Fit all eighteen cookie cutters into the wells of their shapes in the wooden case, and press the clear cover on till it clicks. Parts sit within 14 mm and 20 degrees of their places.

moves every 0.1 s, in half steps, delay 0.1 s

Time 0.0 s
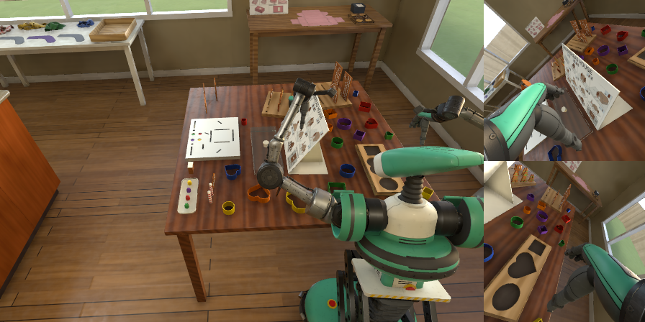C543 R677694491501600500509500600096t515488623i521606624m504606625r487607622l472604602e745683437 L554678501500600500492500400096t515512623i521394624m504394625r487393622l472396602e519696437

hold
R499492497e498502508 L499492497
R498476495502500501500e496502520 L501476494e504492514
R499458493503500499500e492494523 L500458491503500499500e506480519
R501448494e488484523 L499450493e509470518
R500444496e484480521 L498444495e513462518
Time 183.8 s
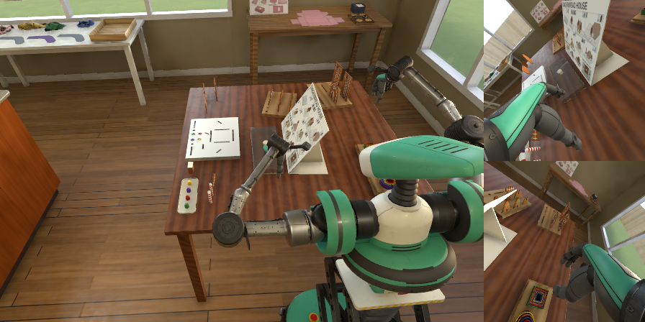C543 R645679542500600500514500599047t515516624i524577625m506578625r490541566l478540559e690664453 L525710463500600500502500400096t516511623i523398625m506395625r490460566l479461560e483689372

B496551527
L496500498 B495554530
B495557531
B496559531
B496559532
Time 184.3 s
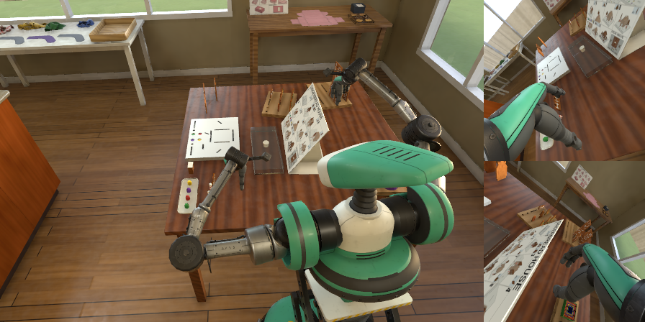C543 R596679538500600500503500600047t515516624i524577625m506578625r490541566l478540559e652664455 L486710447500600500513500401096t516511623i523398625m506395625r490460566l479461560e456689353

B495558532
B495557531
B496554529
B497550527
B497545524
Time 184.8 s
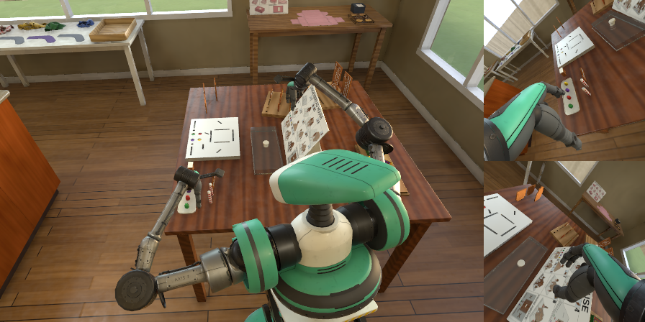C543 R550679530500600500492500600047t515516624i524577625m506578625r490541566l478540559e611664453 L450710428500600500523500403096t516511623i523398625m506395625r490460566l479461560e427689329

B497539521
B498533518
B498526514
B499518509
B500510505
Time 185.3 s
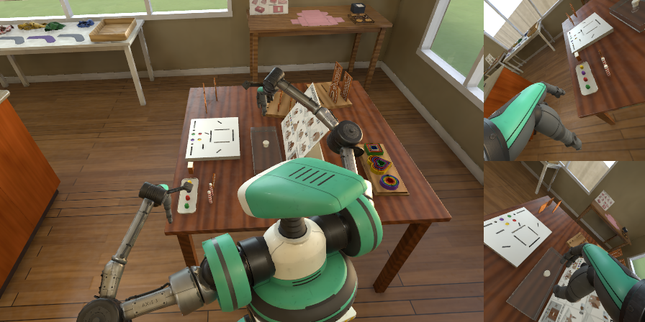C543 R516679521500600500485500599047t515516624i524577625m506578625r490541566l478540559e584664449 L425710411501600500531500405096t516511623i523398625m506395625r490460566l479461560e411689311

hold
hold
hold
hold
hold
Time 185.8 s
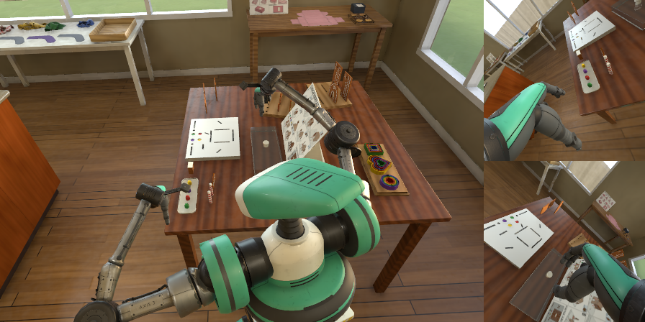C543 R515679521500600500484500599047t515516624i524577625m506578625r490541566l478540559e581664449 L424710410500600500532500405096t516511623i523398625m506395625r490460566l479461560e409689309

hold
hold
hold
hold
hold
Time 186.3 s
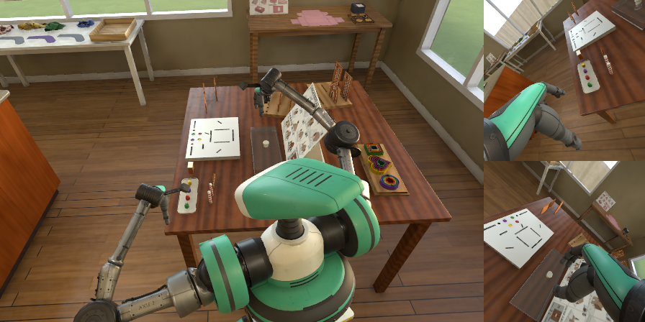C543 R515679521500600500484500599047t515516624i524577625m506578625r490541566l478540559e581664449 L424710410500600500532500405096t516511623i523398625m506395625r490460566l479461560e409689309

R502512505
R505526512500502500500
R510548523
R513566532500504500500
R515584540500506500500
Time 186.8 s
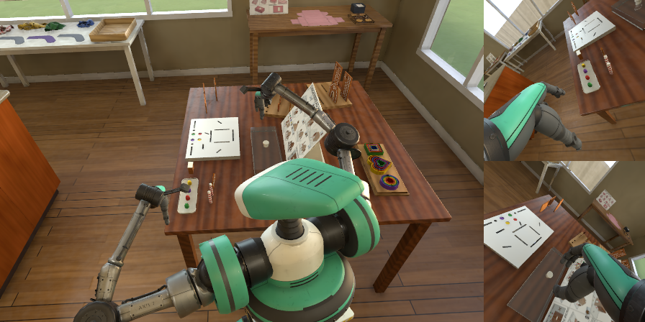C543 R516686524500600500485500599047t515516624i524577625m506578625r490541566l478540559e582667450 L424710410500600500532500405096t516511623i523398625m506395625r490460566l479461560e409689309

R517598545500508500500
R520606549500510500500e505540507
R519606550502510501500e498538508
R518604548502508501500e492542507
R516600542500508500500e486542504
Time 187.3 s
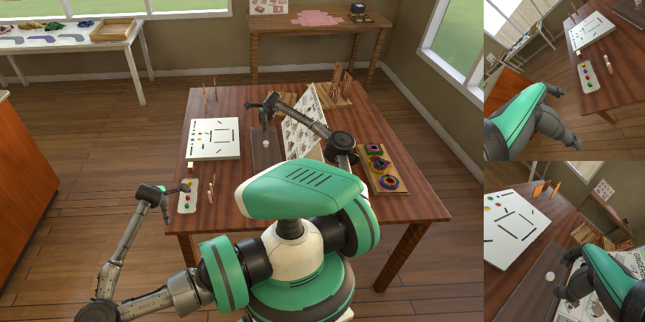C543 R521714537500600500493500600047t515516624i524577625m506578625r490541566l478540559e582678453 L424710410500600500532500405096t516511623i523398625m506395625r490460566l479461560e409689310

R513584532
R509570523502504501500
R505546512
R503528504
R500514500
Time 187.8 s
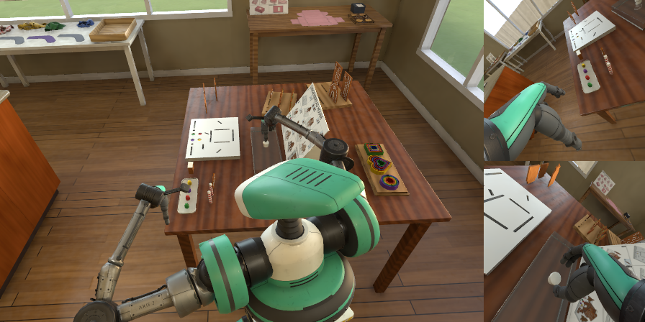C543 R524733544500600500497500600047t515516624i524577625m506578625r490541566l478540559e580687454 L424710410500600500532500405096t516511623i523398625m506395625r490460566l479461560e409689309

R500508500
hold
hold
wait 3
R499498497
hold
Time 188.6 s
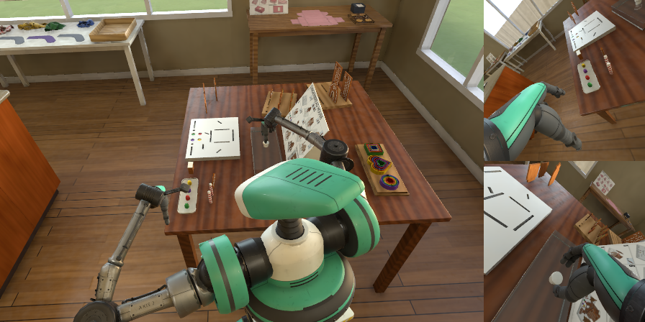C543 R524735544500600500497500600047t515516624i524577625m506578625r490541566l478540559e580688454 L424710410500600500532500405096t516511623i523398625m506395625r490460566l479461560e409689309

R500498500
hold
hold
R507512499
R514524498
R512534499
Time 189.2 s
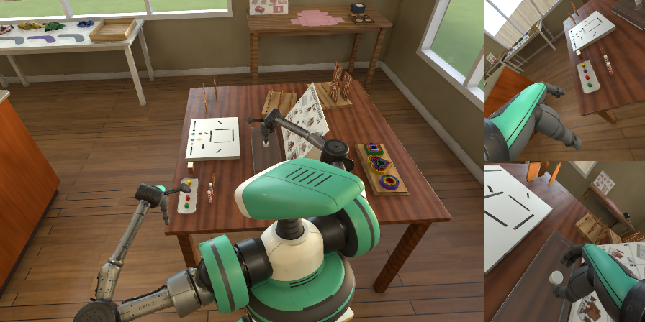C543 R524737543500600500497500600047t515516624i524577625m506578625r490541566l478540559e580688454 L424710410500600500532500405096t516511623i523398625m506395625r490460566l479461560e409689309

R503534499t500503500i500497500m500497500
R500526500t500508500i500492500m500492500
R500514500t500512500i500488500m500488500
R500504500t500511500i500488500m500488500
Rt500510500i500495500m500495500
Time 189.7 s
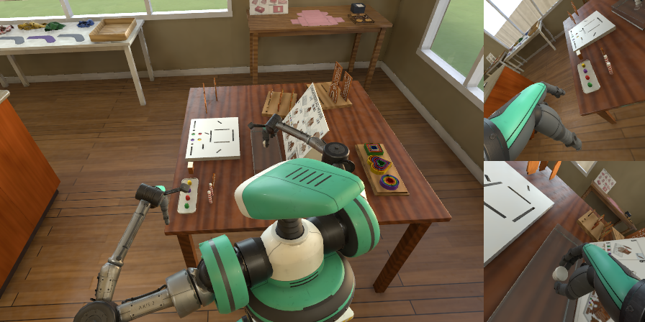C543 R525743544500600500497500600029t515524624i524568626m506568625r490541566l478540559e582692454 L424710410500600500532500405096t516511623i523398625m506395625r490460566l479461560e409689309

R499500497t500499500i500498500m500499500
R499502497498500499500t500506498i499496498m500497498r500500499
Rt501512496i499492497m500493497r500500497l500500498
Rt502517495i498490497m500492496l501500497
R500498500r500500497
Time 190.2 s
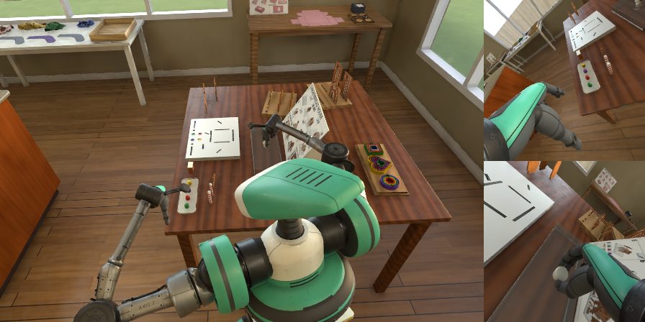C543 R525743543500600500497500600025t515526624i524567625m506566625r490541565l478540559e581692454 L424710410500600500532500405096t516511623i523398625m506395625r490460566l479461560e409689309

R500492500m500492498r500500497l501501498
R500484500i499490498m500492498l500500498
R500468500r500500497l500500498
R501452498
R504434497r500501497l500501498e503468499
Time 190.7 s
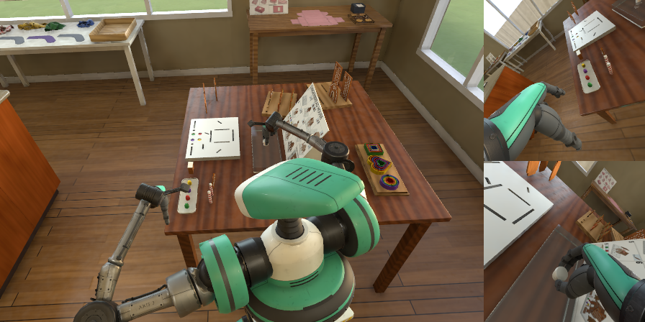C543 R525739544500600499497501600024t516527624i524566626m506565625r490540560l479540555e581691454 L424710410500600500532500405096t516511623i523398625m506395625r490460566l479461560e409689309

R504424497e501462498
R507420499
R511420497500502500500r500501498l500501498
R515418497
R519420494
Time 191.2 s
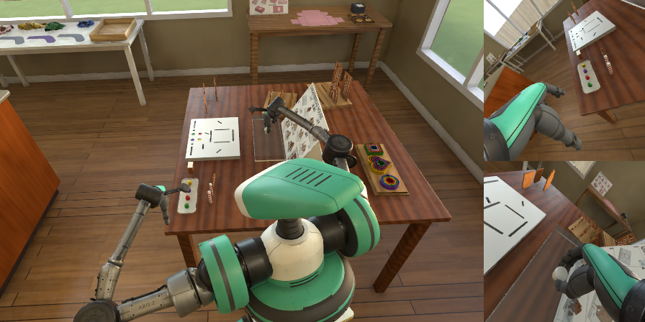C543 R527719543500600500498500600024t516527624i524566626m506565625r490542557l478541552e582682453 L424710410500600500532500405096t516511623i523398625m506395625r490460566l479461560e409689309

R523422494r499501499
R528424494
R533426493e516466490
R539428491
R542430488
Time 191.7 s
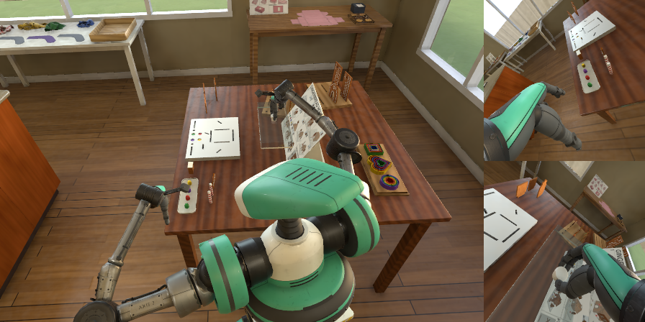C543 R535699541500600500498500600024t516527624i524566626m506565625r490543556l478542551e585674452 L424710410500600500532500405096t516511623i523398625m506395625r490460566l479461560e409689309

R547432488
R549436488501500498500
R553438489
R554442488
R558446485500502500500
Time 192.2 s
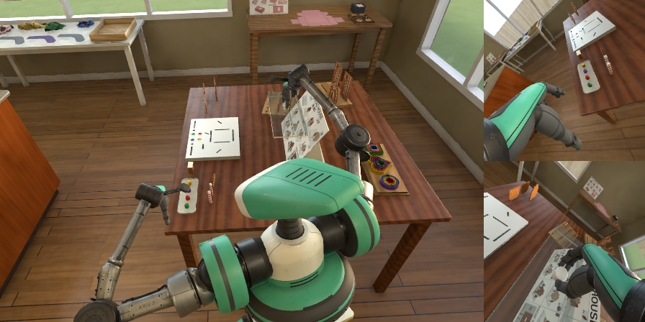C543 R548682538500600500498500600024t516527624i524566626m506565625r490543556l478542551e591668449 L424710410500600500532500405096t516511623i523398625m506395625r490460566l479461560e409689309

R560448484
R565450484
R566456482e533484484
R567460481e537486481
R569466480e540494480
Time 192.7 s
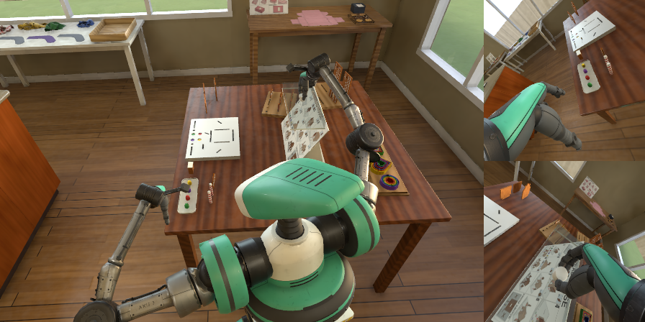C543 R565669534500600500499500600024t516527624i524566626m506565625r490543556l478542551e600664445 L424710410500600500532500405096t516511623i523398625m506395625r490460566l479461560e409689309

R572472479e538498484
R574476480e540500480
R576484479
R576490476500502500500
R576498476
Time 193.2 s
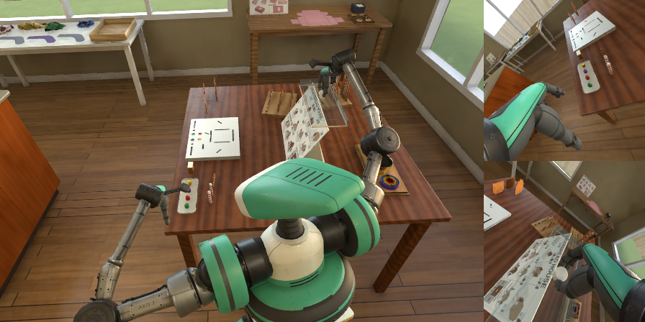C543 R583664528500600500499500600024t516527624i524566626m506565625r490543556l478542551e611663440 L424710410500600500532500405096t516511623i523398625m506395625r490460566l479461560e409689309

R575506478
R572514479
R572524479
R569530480
R567534481
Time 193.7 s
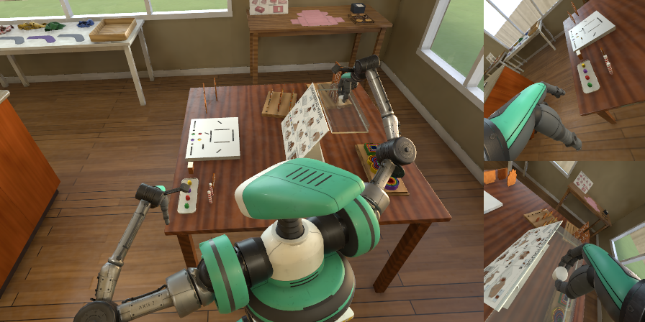C543 R603667522500600500500500600024t516527624i524566626m506565625r490543556l478542551e624670434 L424710410500600500532500405096t516511623i523398625m506395625r490460566l479461560e409689309

R564538482
R561542482500502500500
R558546483
R558548483
R556552484
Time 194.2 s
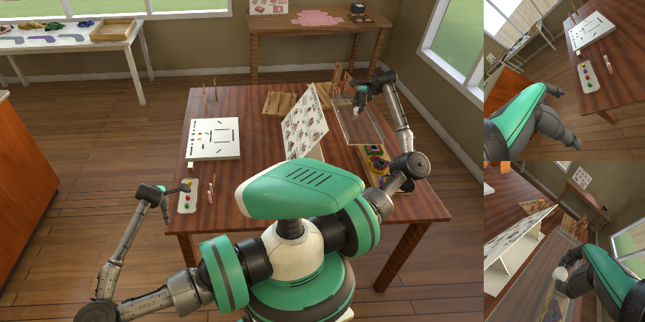C543 R622681517500600500500500600024t516527624i524566626m506565625r490543556l478542551e635678425 L424710410500600500532500405096t516511623i523398625m506395625r490460566l479461560e409689309

R554554483
R553554485
R552554487
R550556486
R550556486
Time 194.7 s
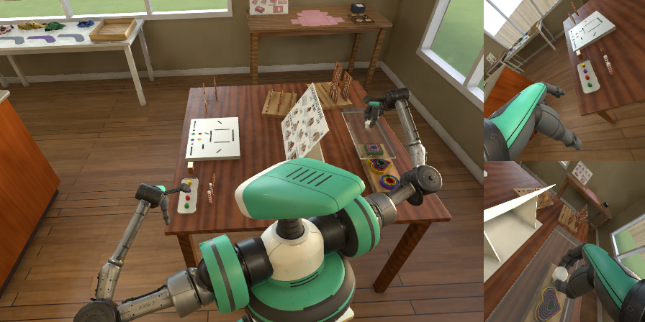C543 R637696513500600500500500600024t516527624i524566626m506565625r490543556l478542551e643686415 L424710410500600500532500405096t516511623i523398625m506395625r490460566l479461560e409689309

R550556486
R549556488500502500500e515520467
R548556487e513520471
R548558487e510518472
R549556488e509514473
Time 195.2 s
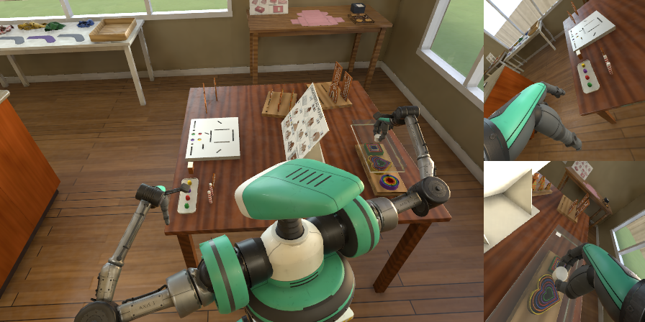C543 R650713509500600500501500600024t516527624i524566626m506565625r490543556l478542551e647691407 L424710410500600500532500405096t516511623i523398625m506395625r490460566l479461560e408689310

R548556487e509512478
R542552488e507510479
R530544491e504506484
R519536494e503508490 Le500498500
R508524497
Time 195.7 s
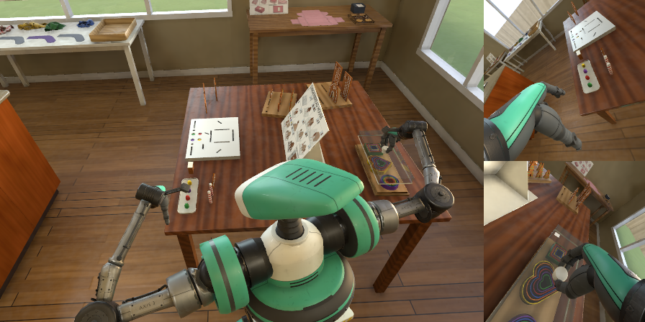C543 R661728506500600500501500600024t516527624i524566626m506565625r490543556l478542551e649694401 L424710410500600500532500405096t516511623i523398625m506395625r490460566l479461560e408689310

R503512499
R501506498
hold
R498498499
hold
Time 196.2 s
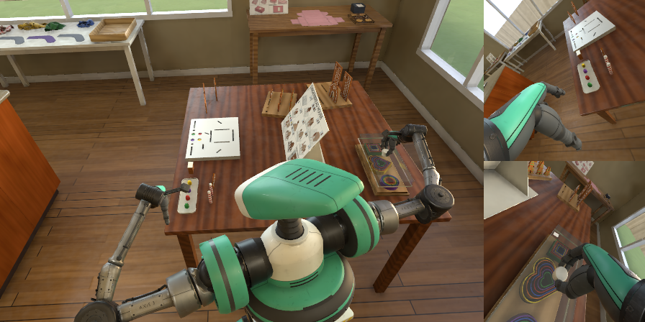C543 R662731506500600500501500600024t516527624i524566626m506565625r490543556l478542551e649694400 L424710410500600500532500405096t516511623i523398625m506395625r490460566l479461560e408689310

hold
hold
R505506496503498504500
R509516491503498508500
R513520493502498510500
R513522498502498510500
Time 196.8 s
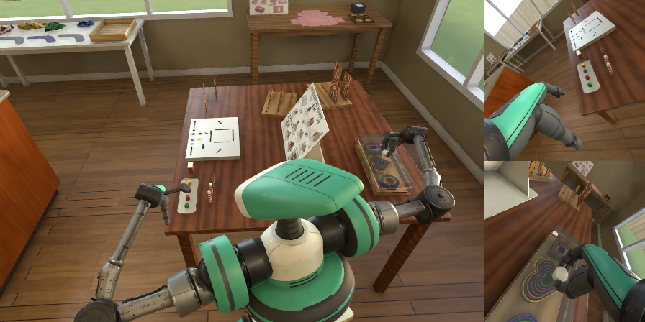C543 R662732505498600501500499600024t516527624i524566626m506565625r490543556l478542551e649695399 L424710410500600500532500405096t516511623i523398625m506395625r490460566l479461560e408689310

R509520500501500507500
R504516500500500504500
R500510500501500503500
R498504499
R496500498
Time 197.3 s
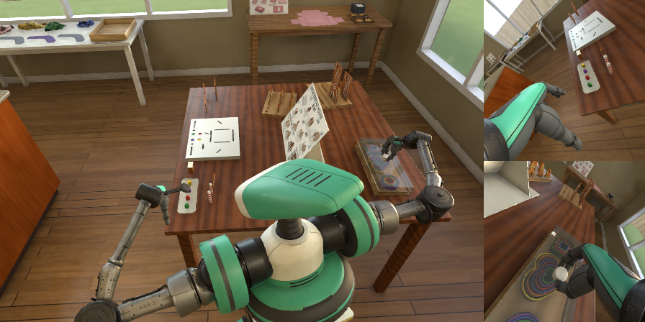C543 R664738505491600501499499600024t516527624i524566626m506565625r490543556l478542551e649695400 L424710410500600500532500405096t516511623i523398625m506395625r490460566l479461560e408689310

R494500499
R491498500
R491498500
R494498499501500498500
R496498500500500496500
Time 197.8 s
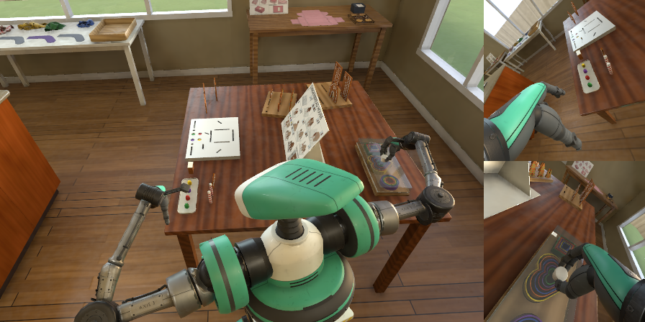C543 R663739505491600501499498600024t516526624i524566626m506565625r490543556l478542551e649695399 L424710410500600500532500405096t516511623i523398625m506395625r490460566l479461560e408689310

R496500500498500495500
R496502500499500493500
R496502500501500494500
R496502498501500494500
hold
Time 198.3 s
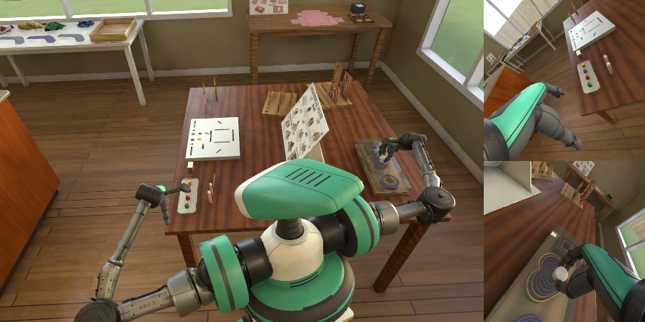C543 R662740505496600501499499600024t516527624i524566626m506565625r490543556l478542551e649695398 L424710410500600500532500405096t516511623i523398625m506395625r490460566l479461560e408689310

hold
hold
R500502500t502527491i498485495m499488495
R500506500t504540482i497478492m499481491
R500510500t504541481i496477491m499480490
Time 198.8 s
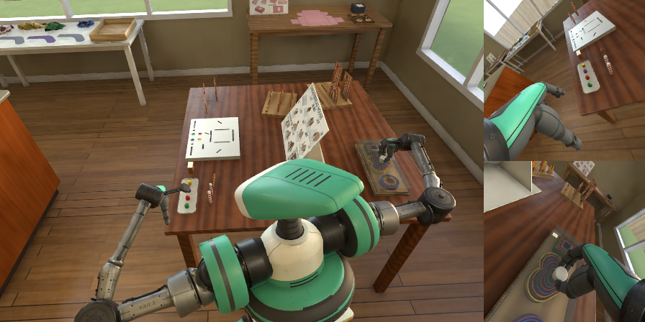C543 R662741505498600501499499600024t516527624i524566626m506565625r490543556l478542551e649695398 L424710410500600500532500405096t516511623i523398625m506395625r490460566l479461560e408689310

R500514500t505542480i496476491m499480490
R500522500
R500530500
R500534500
R502538501
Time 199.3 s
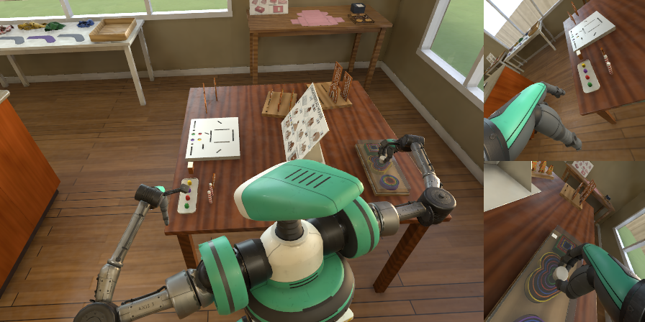C543 R662742505498600503500497600022t515528624i526565625m505564625r490543556l478542551e649695398 L423710409500600500532500405096t516511623i523398625m506395625r490460566l479461560e408689310

hold
R502536501
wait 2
R502528501
R502518501
R500510500
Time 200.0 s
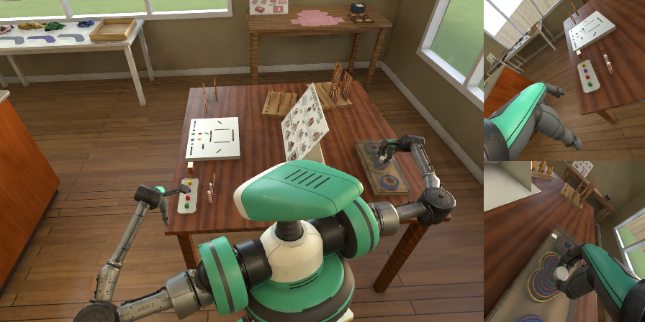C543 R662742505498600503500497600022t515527624i526564625m505563624r490543556l478542551e649695398 L423710409500600500532500405096t516511623i523398625m506395625r490460566l479461560e408689310

R500502500
R500496500
R499494502
R499492502
R500490500t505543479i495478491m500480490
hold
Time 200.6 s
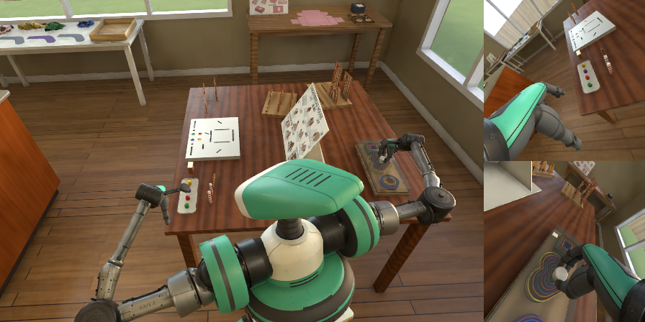C543 R662741505498600501500499600022t515527624i526564626m505563625r490543556l478542551e649695398 L424710410500600500532500405096t516511623i523398625m506395625r490460566l479461560e408689310

hold
hold
hold
hold
R498496499
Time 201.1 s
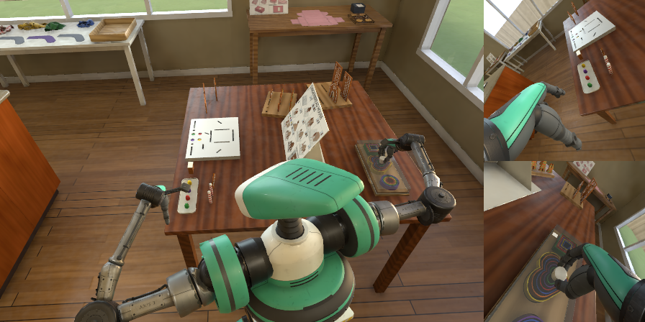C543 R662741505498600501500499600022t516527624i526564626m509563625r490543556l478542551e649695398 L424710410500600500532500405096t516511623i523398625m506395625r490460566l479461560e408689310

R498500499t502534487i495483494m497484493
Rt501512497i498494498m498494498
R498500499t500499500i500501500m500501500
Ri501501500m501501500
Rt500499500i501502500m501502500
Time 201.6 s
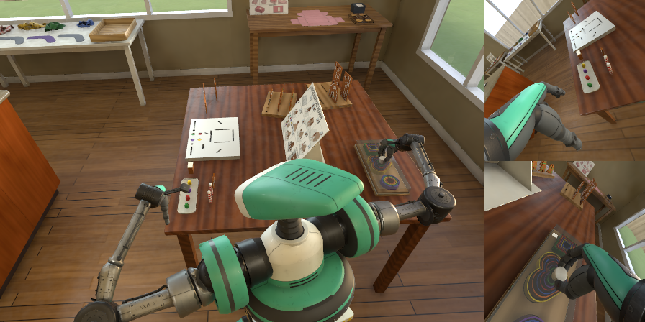C543 R662741505498600501499499600025t516525624i526565626m508564625r490543556l478542551e649695398 L424710410500600500532500405096t516511623i523398625m506395625r490460566l479461560e408689310

Rt500499500i500502500m501502500
Rt500496500i500505500m500506500r500499501l500499501
Rt500491499i499509499m500512499r500497503l500500503
Rt499491500i498511500m498513500r500498506l500499504
Rt499494500i498508500m498508500r500499504l501497504
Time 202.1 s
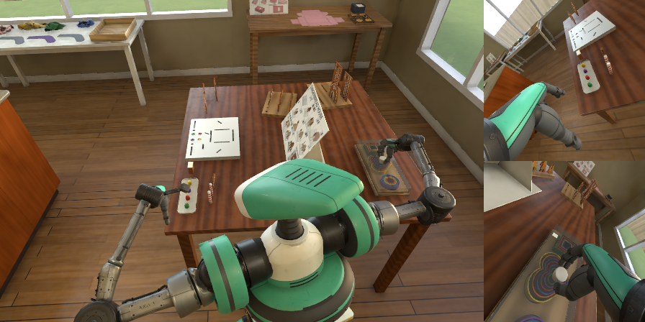C543 R662741505498600501499499600040t516518624i526573625m509574625r490540558l478541553e649695398 L424710410500600500532500405096t516511623i523398625m506395625r490460566l479461560e408689310

Rr500500503l501498505
R501500498m499500500r500500502
Rt500501500i499500500r500500502
Rr500500502l500500502
Rr500500502
Rr500500502
Rr500500502l501500500
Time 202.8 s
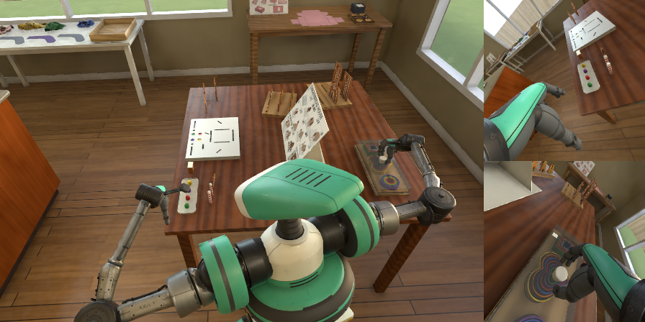C543 R662741505498600501499499600049t515515624i524579626m507579625r490540564l478539560e649695398 L424710410500600500532500405096t516511623i523398625m506395625r490460566l479461560e408689310

hold
hold
R500500500
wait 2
R500486500
R498468499
R496452500
R493444496500498500500t500497500i500503500m499502500e498504504 Le500498500
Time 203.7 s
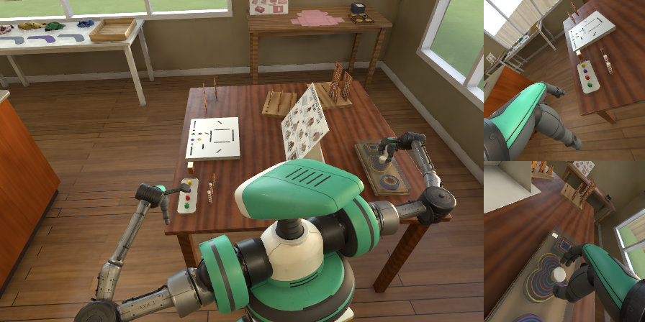C543 R662739505498600501499499600049t515515624i524579626m507579625r490540566l479539559e649695398 L424710410500600500532500405096t516511623i523398625m506395625r490460566l479461560e408689310

R475444487500496500500t500491500i500508500m499508500
R455446474498494499500t500486500i500513500m500513500
R430450461498490499500t500483500i500516500m500517500
R409454450498488499500t500486500i500513500m500514500
R396462443498486499500e507514465
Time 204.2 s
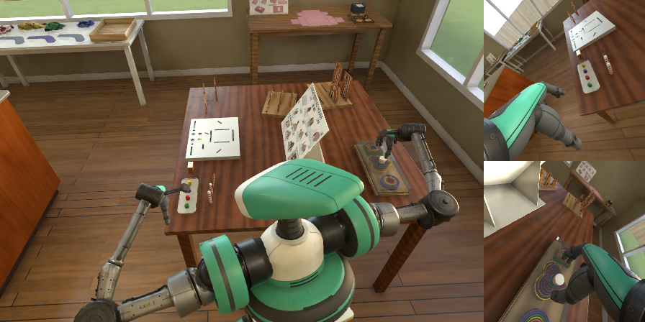C543 R652724500499600501495499600075t515502625i524592626m506592626r490540566l479539559e650696394 L424710410500600500532500405096t516511623i523398625m506395625r490460566l479461560e408689310

R391468441497484501500e505514469
R389474440497482501500i500501500e501510476
R390478438497482501500e500506482
R389480440497484501500e501506489
R391480441497484501500e501500498
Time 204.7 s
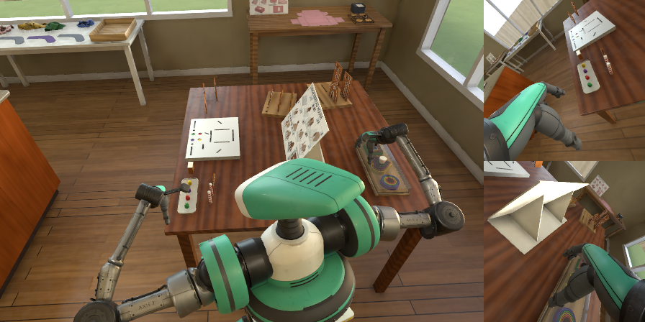C543 R623715484500600501481499598092t515494624i524600626m506600625r490540566l479539559e651699386 L424710410500600500532500405096t516511623i523398625m506395625r490460566l479461560e409688309

R402484446497488501500e500500504
R418486455497490501500
R440488468
R461492480
R481496490499498502500
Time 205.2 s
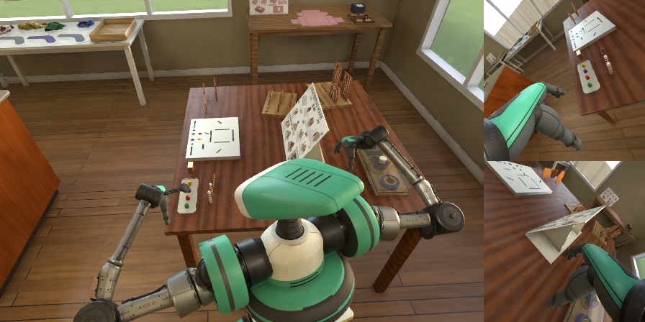C543 R599710472501600500471500596092t515494624i524600626m506600625r490540566l479539559e651698387 L424710410500600500532500405096t516511623i523398625m506395625r490460566l479461560e409689309

hold
R500500500
hold
hold
hold
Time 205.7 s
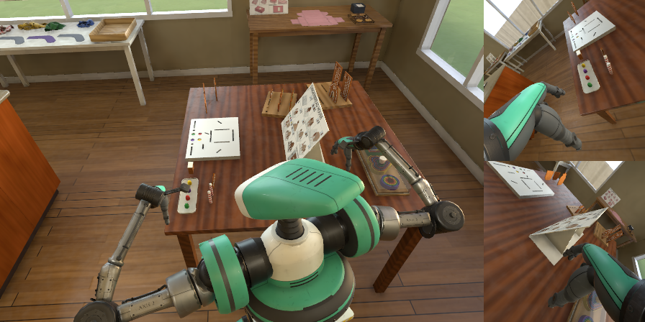C543 R597710471500600500470500596092t515494624i524600626m506600625r490540566l479539559e651698387 L424710410500600500532500405096t516511623i523398625m506395625r490460566l479461560e409689309

hold
hold
hold
hold
hold
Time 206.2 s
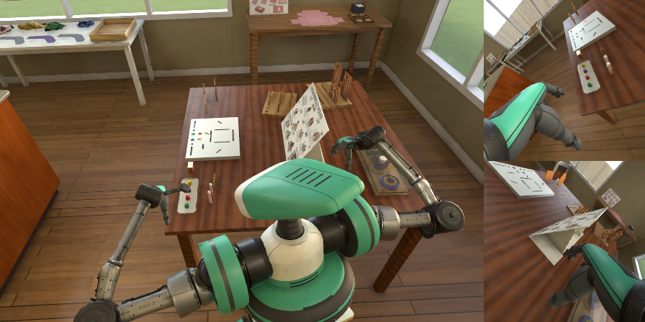C543 R597710471500600500470500596092t515494624i524600626m506600625r490540566l479539559e651698387 L424710410500600500532500405096t516511623i523398625m506395625r490460566l479461560e409689309

done
